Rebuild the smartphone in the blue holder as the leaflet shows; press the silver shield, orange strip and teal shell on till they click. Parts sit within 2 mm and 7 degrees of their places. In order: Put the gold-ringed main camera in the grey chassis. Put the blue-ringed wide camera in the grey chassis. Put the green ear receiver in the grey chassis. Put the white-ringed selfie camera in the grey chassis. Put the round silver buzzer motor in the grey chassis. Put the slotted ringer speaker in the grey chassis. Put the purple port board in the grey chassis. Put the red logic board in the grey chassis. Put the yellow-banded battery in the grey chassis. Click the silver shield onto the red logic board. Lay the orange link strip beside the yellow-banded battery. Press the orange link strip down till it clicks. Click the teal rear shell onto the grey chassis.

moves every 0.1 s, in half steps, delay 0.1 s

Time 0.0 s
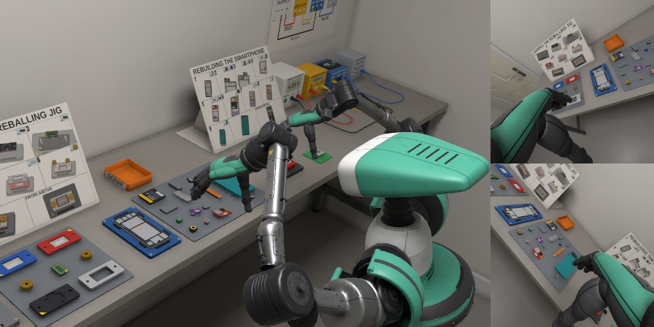C530 R563703633501600499409501540096t515488623i521606624m504606625r487607622l472604602e648698662 L513689541500600500592500460096t515512623i521394624m504394625r487393622l472396602e538676453

hold
Rm500498500
Ri498500500m500481499r500489501l500498501
Ri496500500m500456485r500458494l502476507
Ri495500500m502444462r502436467l506446496
Rm502457456r503448447l507438468
Ri498500500m502481468r502475456l504461454
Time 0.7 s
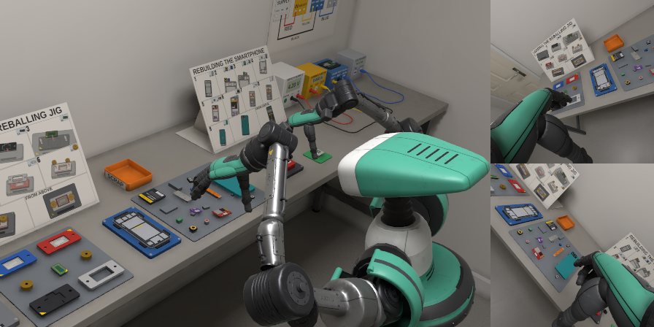C530 R563703633501600499409501540073t515488623i516605624m505548592r489543592l477551599e648698662 L513689541500600499592500460096t515512623i521394624m504394625r487393622l472396602e538676453

Rl502488462
Rm500499494
Rm500500495r500501495l501500494
Rl500500498 B502502498
B506507494
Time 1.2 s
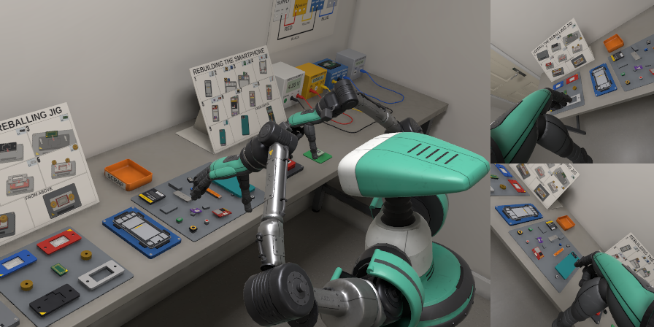C530 R563703634501600499409501541072t515488623i516605624m506544575r490540568l479539560e648698662 L513689541500600499592500460096t515512623i521394624m504394625r487393622l472396602e538676453

B513515489
L494502497 B520523484
B526530479
B531535474
B535539470
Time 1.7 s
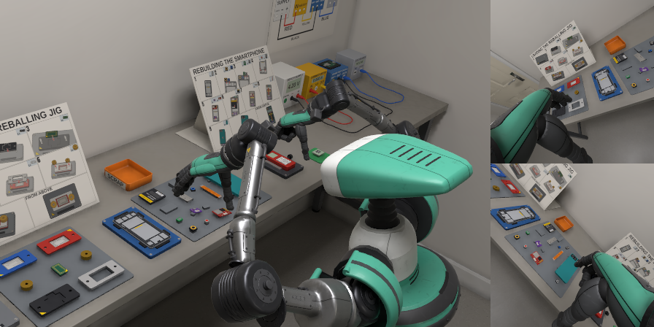C530 R554703631501600499411501546072t515488623i516605624m506544574r490540567l478539560e641698654 L499689542500600499589500454096t515512623i521394624m504394625r487393622l472396602e517676453

B538542468
B540544467
B541546466
B541545466
B539544467
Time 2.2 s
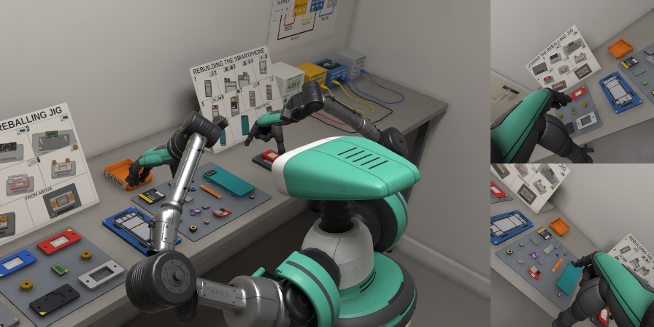C530 R538703628501600499418501557072t515488623i516605624m506544574r490540567l478539560e627698640 L471689546500600500583500444096t515512623i521394624m504394625r487393622l472396602e479676456

B536541469
B532537472
B528531476
B523525481
B516518486
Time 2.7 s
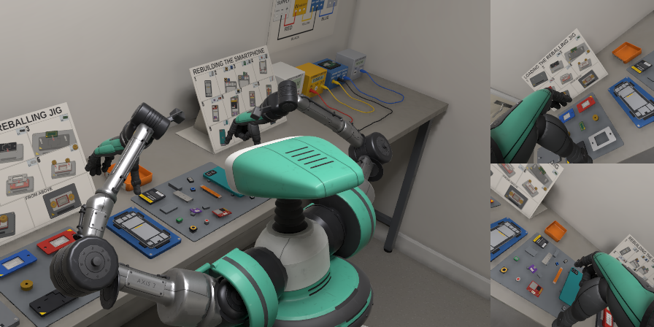C530 R524703627501600499424501565072t515488623i516605624m506544574r490540567l478539560e614698631 L450689552500600500577499436096t515512623i521394624m504394625r487393622l472396602e450676461

B509511492
hold
hold
hold
hold
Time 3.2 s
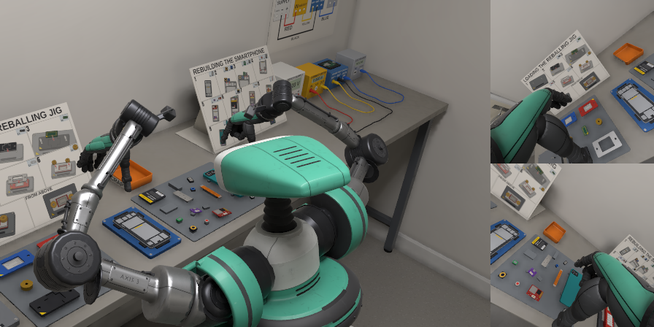C530 R524703627500600499425501566072t515488623i516605624m506544574r490540567l478539560e613698629 L449689553500600499576500435096t515512623i521394624m504394625r487393622l472396602e446676462

hold
hold
hold
hold
R500502498t500504501i500497501 L495500494
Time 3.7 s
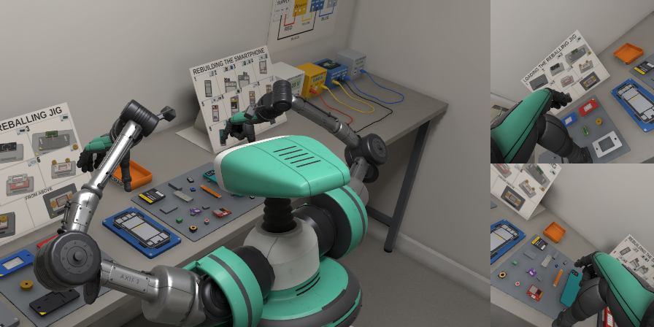C530 R523703627500600499425501566072t515488623i516605624m506544574r490540567l478539560e613698629 L448689553500600499576500435096t515512623i521394624m504394625r487393622l472396602e446676462

R496508496t500509501i499491501 L485500483
R489518489t500511501i500489501 L467500461
R483526484t500512500i500488500 L449498441
R480534480t500511496i500487491 L436498426
R478538478t500512489i500487485 L431500422
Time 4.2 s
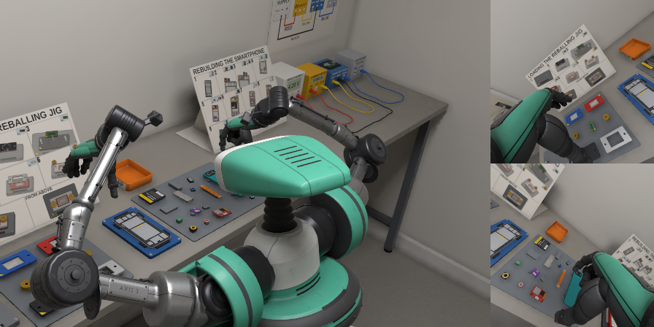C530 R520710623501600499425501566044t515505623i515585621m506544574r490540567l478539560e612698630 L436689539500600500576500435096t515512623i521394624m504394625r487393622l472396602e446683452

R478540478t501512483i501489484 L434500424
R478542478t500509486i501491490 L442498433
R478540478t500510491i501490496 L460500452e513518467
R478540478t501511497i501490499 L478500474
R480540478t502510499i501495500 L493498489
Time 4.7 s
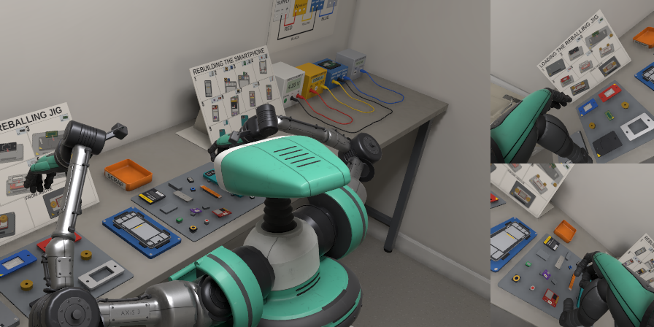C530 R514719618501600499425501566022t516520606i517571608m506544574r490540567l478539560e608699632 L425689526500600500576500435096t515512623i521394624m504394625r487393622l472396602e449690442

R478540478t501502500i501496500
R478540478t500499500i500498500
R478540478t499498500 L500500502
R478540478t500503500
R478540478t500501499i500498499r500500499 L500500500
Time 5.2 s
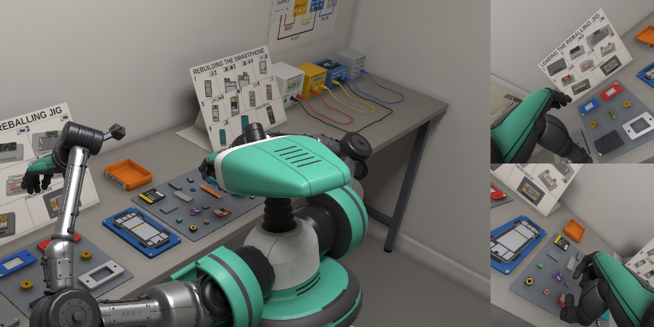C530 R508730612501600499425501566016t517524606i517567608m506544574r490540567l478539560e601701634 L425689526500600499576499435096t515512623i521394624m504394625r487393622l472396602e449690442

R478540478t501508498i502492497m500500498r500500497l501500498e473502508
R478540478t500501500i500499500m501500500r500500499l501500500
R478540478t501507498i501495498m500500499r500500499l500500499
R478540478t500498501i499504502m500500501r500500501l500500501
R478540478
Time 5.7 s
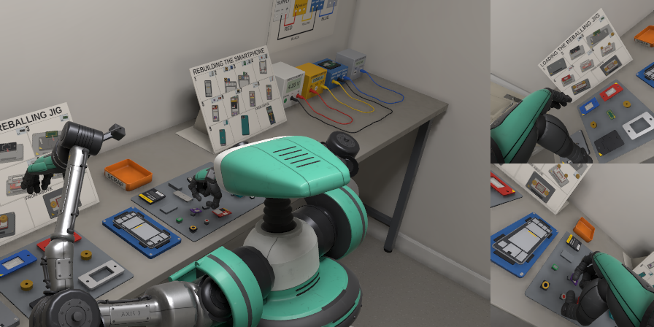C530 R502741606501600499425501566008t518530605i518563606m506543573r490540565l479539559e593703636 L425689526500600499576499435096t515512623i521394624m504394625r487393622l472396602e449690442

R480540480
R483540484
R489538489500500502500
R495528494
R500516498
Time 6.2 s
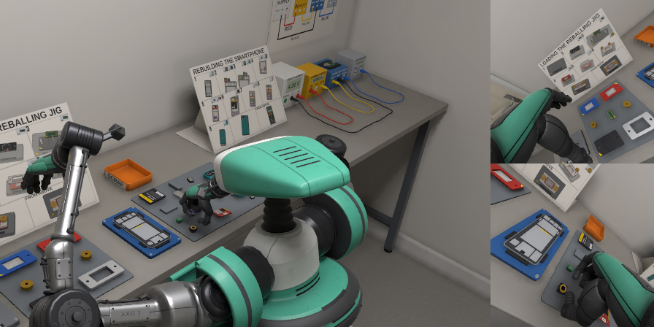C530 R498752602500600499425501566013t517527606i518566608m506543574r490540566l479539560e587707637 L425689526500600499576499435096t515512623i521394624m504394625r487393622l472396602e449691442

hold
hold
R500500500
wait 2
R500500500
R500504500500498500500
R500512500
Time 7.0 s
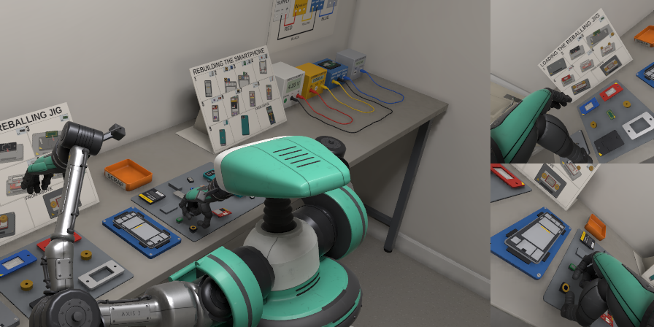C530 R498753603500600499424501565013t517527606i518566608m506543574r490540566l479539560e587707637 L425689526500600499576499435096t515512623i521394624m504394625r487393622l472396602e449691442

R500518500
R500520498
R500520498t500503500i500497500
R500512500t500505500i500495500e496498498
R500506500i500495500
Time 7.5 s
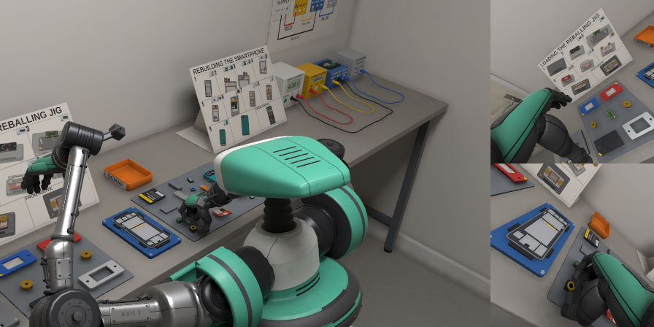C530 R498758602500600499424501565010t517529606i518564608m506543574r490540566l479539560e587709637 L425689526500600499576499435096t515512623i521394624m504394625r487393622l472396602e449690442

R500502500i501495500
Rt500502500i501495500
Rt500502500i500497500
Rt500499499i500498498
Rt500502498i500496497m500500497r500500497l500500497
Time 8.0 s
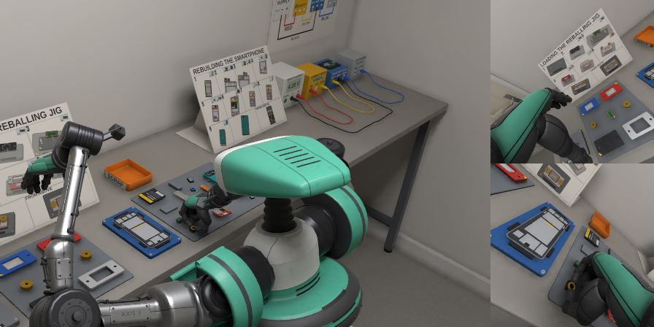C530 R498758602500600499424501565005t517531607i518560609m506543574r490540566l479539560e587708637 L425689526500600499576499435096t515512623i521394624m504394625r487393622l472396602e449690442

Rl501500497
R500498500t501504499i501496499m500500497r500500497
R500492500m500500497r500500497l501501498
R500482500i501495498m500500497l500500498
R496466500t500503498m500500497r500500497l500500498
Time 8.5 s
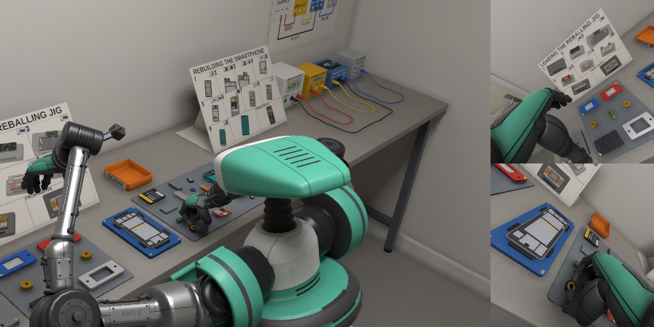C530 R498756602500600499424501565005t518531607i518560608m506544569r490540562l479540556e587708637 L425689526500600499576499435096t515512623i521394624m504394625r487393622l472396602e449690442

R490452499m500500497r500500497l500500498
R468458501496500500500
R444472501492500499500m500501497r500501498l500501498
R420486501490500501500
R403496502490500501500e420494493
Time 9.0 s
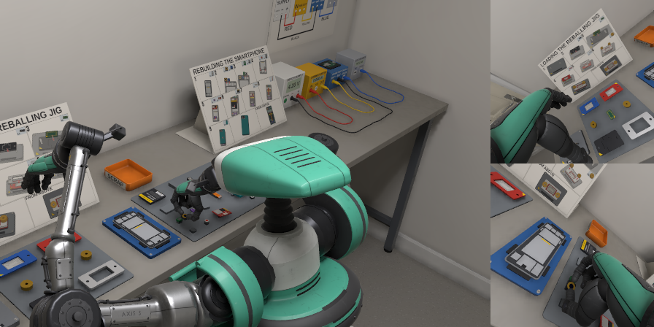C530 R487748602500600495424504565006t518531607i518560608m506544565r490541558l478540553e577705637 L425689526500600499576499435096t515512623i521394624m504394625r487393622l472396602e449690442

R398500501488500503500r500501499l500501499
R398498501488502503500
R400500501488502503500
R400500501490502503500
R407506502490500503500
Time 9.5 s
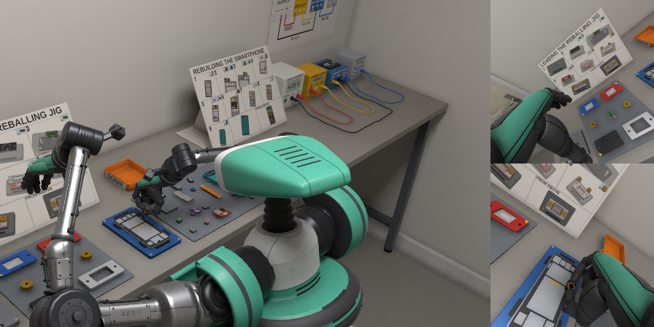C530 R460748602500599484425510565006t518531607i518560608m506544564r490542557l478541552e556706632 L425689526500600499576499435096t515512623i521394624m504394625r487393622l472396602e449690442

R420510501492500503500e444504475
R446520501494502503500
R470526501
R488526501
R498516502500500502500
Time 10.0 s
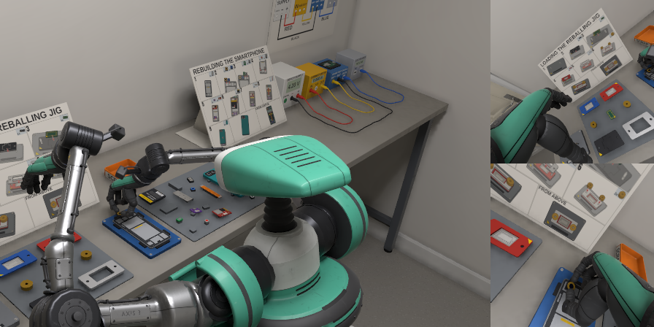C530 R447753602498598479425513565006t518531607i518560608m506545564r490542557l478541552e546708628 L425689526500600499576499435096t515512623i521394624m504394625r487393622l472396602e449690442

hold
hold
hold
R500502502
R500504502498500502500
R502508502
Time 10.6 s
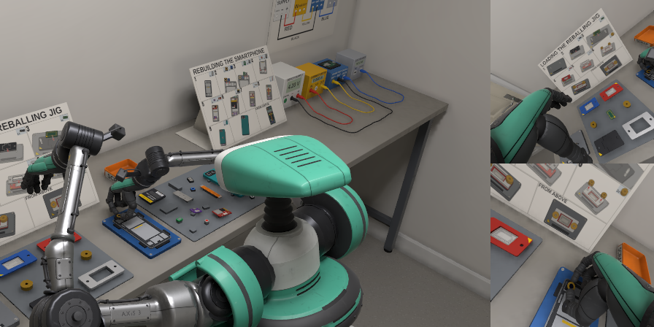C530 R447754603497598478425512565006t518531607i518560608m506545564r490542557l478541552e547709628 L425689526500600499576499435096t515512623i521394624m504394625r487393622l472396602e449690442

R502512502
R500512500
R500508500
R500504500
R500502502
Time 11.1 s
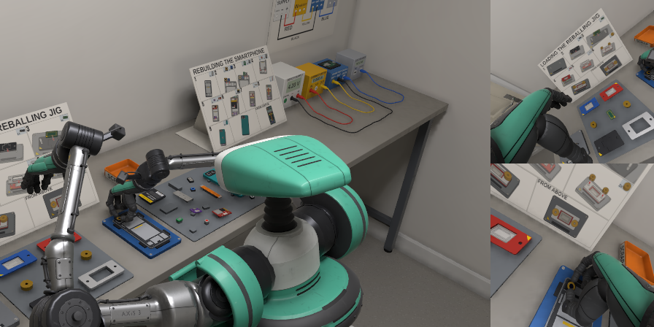C530 R447757603497597478425512565006t518531607i518560608m506545564r490542557l478541552e547711628 L425689526500600499576499435096t515512623i521394624m504394625r487393622l472396602e449690442

R500500504
R500500504
hold
R502500500i500497499r500501500
Rt500501499i500499499r500501500
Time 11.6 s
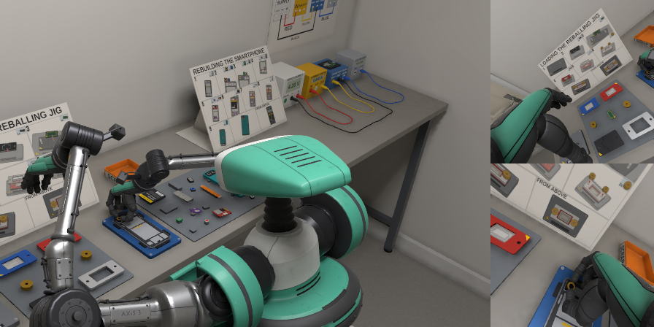C530 R447757604497597478425512565006t518531607i518560608m506545564r490542557l478541552e548711628 L425689526500600499576499435096t515512623i521394624m504394625r487393622l472396602e449690442

Rt500499500i500501500r500499500
Rt500498500i500501500r500499500
Rt500497500i500502500
Ri500504500m500499503r500500502l500500501
Rm500499506l500500503
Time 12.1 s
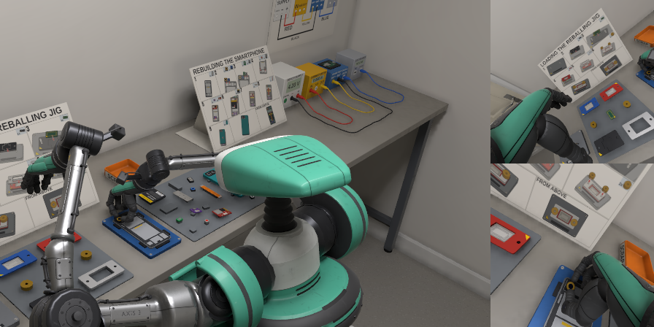C530 R447757604497597478425512565009t518529607i518562608m506544564r490541557l478541552e548711628 L425689526500600499576499435096t515512623i521394624m504394625r487393622l472396602e449690442

Rm500499507r500499506l500499504
Rt499501500m500500506l501498505
Rm500500504r500500504
Rr500500502l501499503
Rr500500502
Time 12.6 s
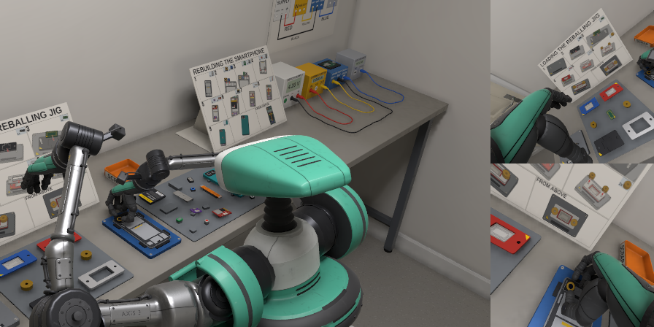C530 R447757604497597478425512565009t517529607i518565608m506543573r490541564l479539558e548711628 L425689526500600499576499435096t515512623i521394624m504394625r487393622l472396602e449690442

Rl500500502
R500498500m500500501
R500492500r500500501
R500482500
R504464502500502500500
R509452507
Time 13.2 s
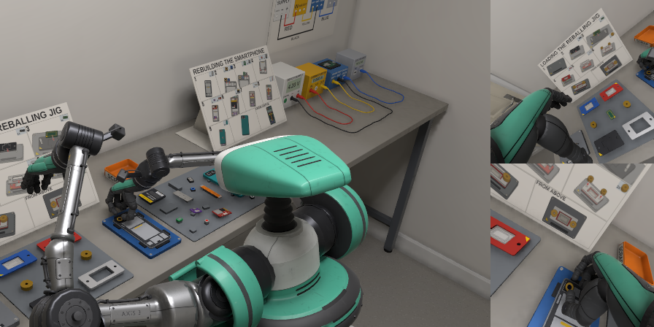C530 R447753604497597478425512565009t517530607i518565608m506543574r490540566l479539560e548709628 L425689526500600499576499435096t515512623i521394624m504394625r487393622l472396602e449690442

R524460522502506498500e519476510
R541476540506510499500t500499500e537480517
R557488559508516499500e552490523
R566494570508518499500e562496523
R570498572508520497500e568496522
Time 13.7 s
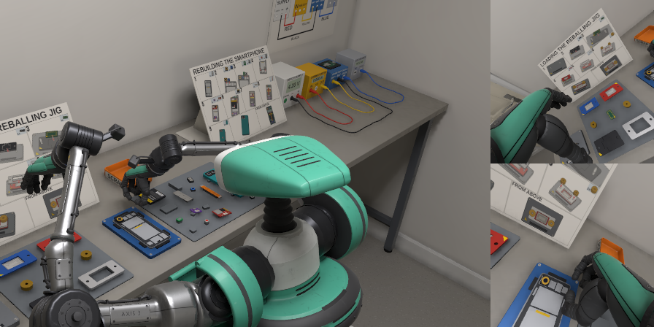C530 R460747618495599484434509575010t517529607i518565608m506543574r490540566l479539560e559706633 L425689526500600499576499435096t515512623i521394624m504394625r487393622l472396602e449690442

R572500573508520495500e567496518
R572500573508518495500e565498514
R570500572510518495500e563498510
R570500572510520495500e564500508
R572500573508520495500e560496503
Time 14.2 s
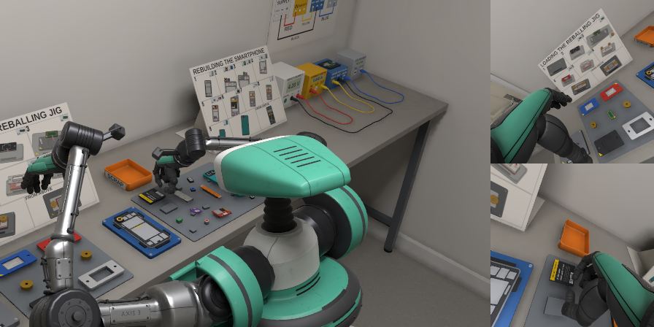C530 R479747638497600493449504586010t517529607i518565608m506543574r490540566l479539560e576705637 L425689526500600499576499435096t515512623i521394624m504394625r487393622l472396602e449690442

R570500572508518495500
R566498570508518495500
R559510559506516495500
R546516546506512497500
R528526529504508496500
